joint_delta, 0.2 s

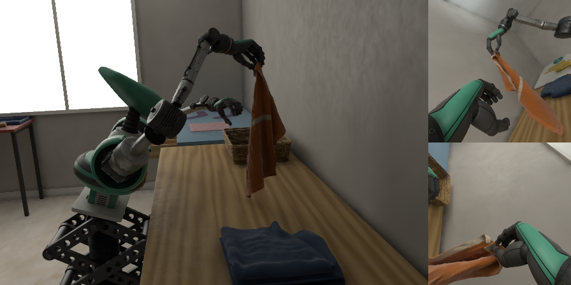R joints 152 36 -77 75 93 -68 -11, 609 -106 1300, 67 -3 -74, 50 76 42, 0, tips 21 46 121, 21 65 127, 4 57 125, -12 53 122, -27 56 109. L joints 107 76 -67 115 146 -30 -42, 541 123 1077, 35 -69 -63, -32 55 -77, 44, tips 15 -17 124, 21 -76 125, 4 -76 125, -12 -77 122, -28 -79 109. Torso joints 102. Base. Camera 340 -1576 1393, 7 97 -24, 100 -8 -4

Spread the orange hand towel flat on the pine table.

R497502500504498502501499t498523488i499476491m500493496r500501500l500500500 L513508476527462555580494t500498500i500503500m500502500r500503500l500504500 B500500500
